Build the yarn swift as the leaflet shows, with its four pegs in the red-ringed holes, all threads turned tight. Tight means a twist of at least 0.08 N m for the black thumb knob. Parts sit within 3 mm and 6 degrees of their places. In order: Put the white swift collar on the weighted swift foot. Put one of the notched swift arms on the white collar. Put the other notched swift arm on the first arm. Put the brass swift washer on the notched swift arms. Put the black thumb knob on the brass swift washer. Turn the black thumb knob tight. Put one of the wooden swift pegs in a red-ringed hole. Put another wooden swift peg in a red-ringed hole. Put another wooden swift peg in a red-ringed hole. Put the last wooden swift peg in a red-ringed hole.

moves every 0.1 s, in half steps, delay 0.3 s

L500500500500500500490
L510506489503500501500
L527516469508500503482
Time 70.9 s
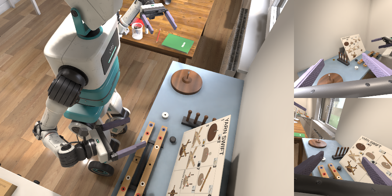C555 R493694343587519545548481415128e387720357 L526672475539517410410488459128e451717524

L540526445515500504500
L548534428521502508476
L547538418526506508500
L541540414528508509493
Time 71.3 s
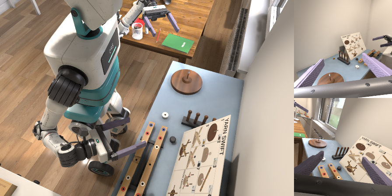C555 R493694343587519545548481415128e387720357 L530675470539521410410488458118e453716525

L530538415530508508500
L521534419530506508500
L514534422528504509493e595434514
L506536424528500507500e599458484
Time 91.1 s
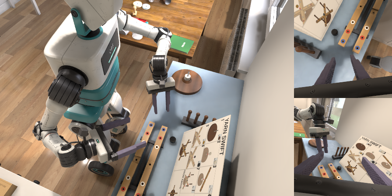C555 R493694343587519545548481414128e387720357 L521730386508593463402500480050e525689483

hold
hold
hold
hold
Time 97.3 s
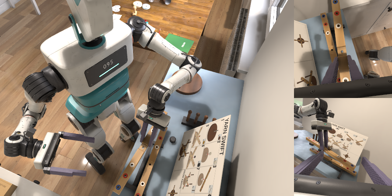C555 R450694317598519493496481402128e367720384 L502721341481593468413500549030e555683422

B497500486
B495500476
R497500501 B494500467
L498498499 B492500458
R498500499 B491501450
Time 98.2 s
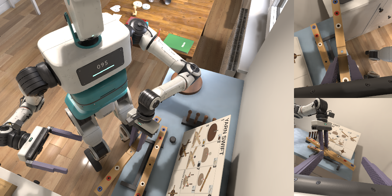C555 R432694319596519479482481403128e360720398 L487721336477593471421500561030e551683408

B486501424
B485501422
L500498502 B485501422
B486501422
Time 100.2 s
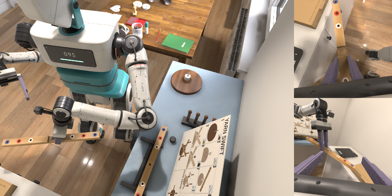C555 R354694375550519416417482447128e362720482 L404722347463593497491500600030e500683350

B441499518
R501500502 B439499519
B440499518
L500500500 B445499516
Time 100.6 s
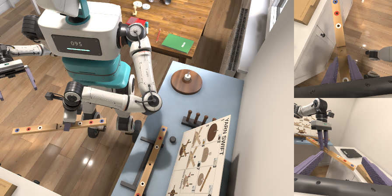C555 R360694392554519418420481443128e363720498 L411721366463593495487500599030e507683372

B452500514
B462500512
B473500509
B486500505
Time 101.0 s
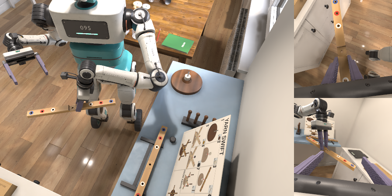C555 R367694415558518421423481439128e364720521 L419721391463593493481500598030e514683403

B497500503
B502500506
B502500513
B501500522
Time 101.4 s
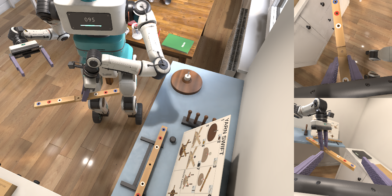C555 R370694426560518422425481437128e364720532 L422721404463593491478500598030e518683418

B501500530
L502498500 B502500536
B503500542
R502500500 B504500549
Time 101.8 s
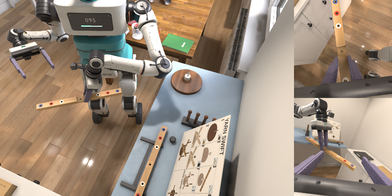C555 R373694422563518425427481434128e363720528 L426721402464593490475500597030e521683420

B504500555
L502500500 B504500560
B505500564
B505500569
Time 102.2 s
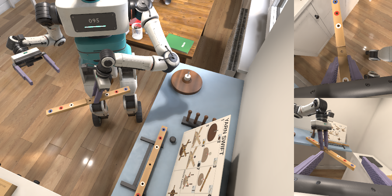C555 R383694413573519434436481425128e360720517 L439721400465593486462500593030e531683430

R500500498 B505501573
B506501576
B506500578
R500500500 B506500580
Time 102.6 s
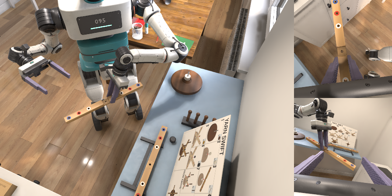C555 R402694402584519449452481414128e359720499 L460721400469593479445500583030e543683448

B506501581
B506501582
B506500581
B506500580
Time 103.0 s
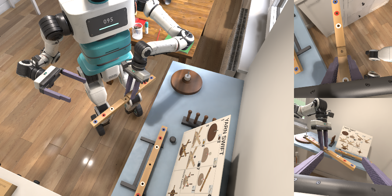C555 R428694394594519471475481405128e362720478 L483721406475593472426500568030e553683473

B506501579
B506501577
B505500573
B505500570
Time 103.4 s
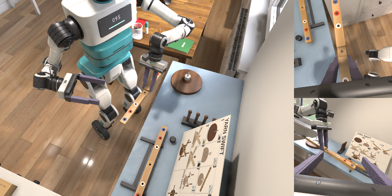C555 R455694392598519496499481402128e370720457 L506721418482593467412500547030e557683500

B505500566
B505500561
B504500555
B503501550
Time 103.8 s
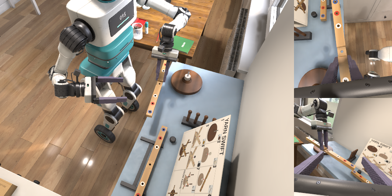C555 R480694397597519518522481404128e383720441 L523721434490593464403500526030e554683525

R497500499 B503501544
B503500538
L499500498 B503500531
B502500523
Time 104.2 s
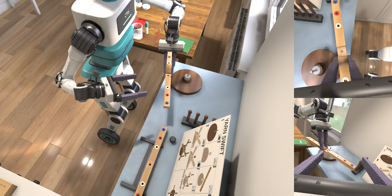C555 R498694404592519535538481409128e394720430 L534721448497593463400500508030e548683544

B501500516
L499498498 B500500509
R497500499
hold
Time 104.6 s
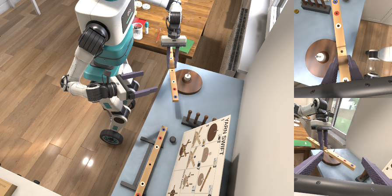C555 R507694409588519544547481414128e402720425 L539721457501593463400500498030e544683553

hold
hold
L520486499500506500500
L541474498500512500500
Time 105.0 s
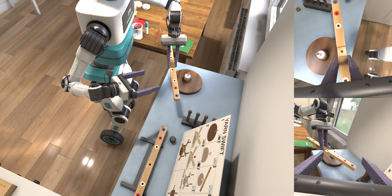C555 R508694410587519545548481414128e402720425 L539721458501593463400500497030e543683554

L558466496500518500500
L571462495499522498500
L579466493499526498500
L577480494499526498500
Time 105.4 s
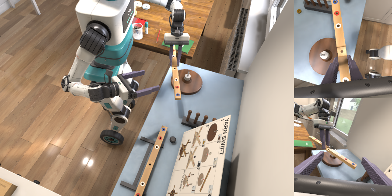C555 R508694410587519545548481414128e402720425 L544719458499593463400500502030e544681554

L558510496499520498500
L535538499499514498500
L515544499499508498500
L506532499
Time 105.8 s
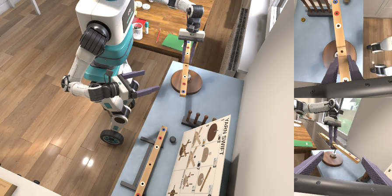C555 R508694410587519545548481414128e402720425 L560712457492593464402500521030e546674550

L503518501
hold
L498500501
hold
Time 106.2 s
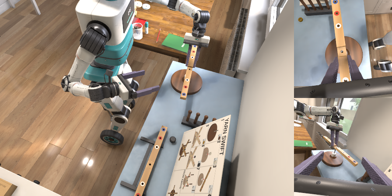C555 R508694410587519545548481414128e402720425 L565720457490593464404501528030e545677549

hold
L498500501500502500500
L497502499
L497506499
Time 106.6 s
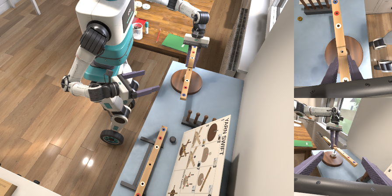C555 R508694410587519545548481414128e402720425 L565721457490593464404501528030e545677549

L498508501
L500508500
L500510500
L500510500
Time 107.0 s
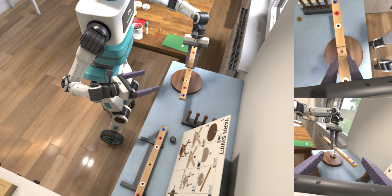C555 R508694410587519545548481414128e402720425 L565722457490593464404501528030e545677549

L500510500
L500508500
L500508500
L500510500
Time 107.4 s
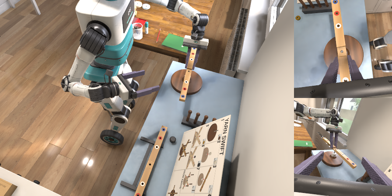C555 R508694410587519545548481414128e402720425 L565724457490593464404501528030e545678549

L500512500
L498516501
L502500499500500500500
L500500500503500501500
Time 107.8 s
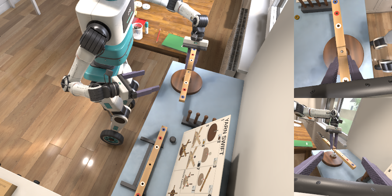C555 R508694410587519545548481414128e402720425 L565725457490593464404501528030e545679550

hold
hold
hold
hold
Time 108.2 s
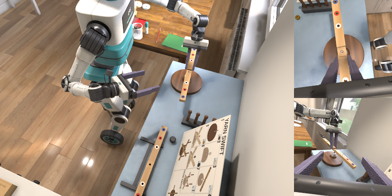C555 R508694410587519545548481414128e402720425 L565726457490593464404500528030e545679550

hold
L498496501500500500500
L498494501502500499500
L500494500
L500498500
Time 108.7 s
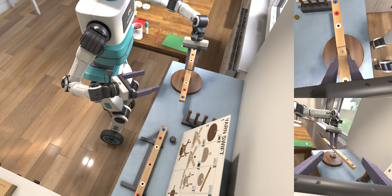C555 R508694410587519545548481414128e402720425 L565726457490593464404500528030e545679549

L500502500
L500506500
L500510500
L500512500
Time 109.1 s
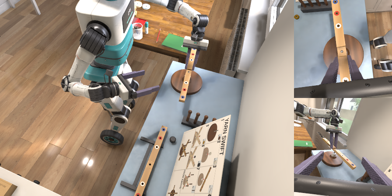C555 R508694410587519545548481414128e402720425 L565725457490593465404501528030e545678549

L500516500
L502500499500500500500
L500500500
hold
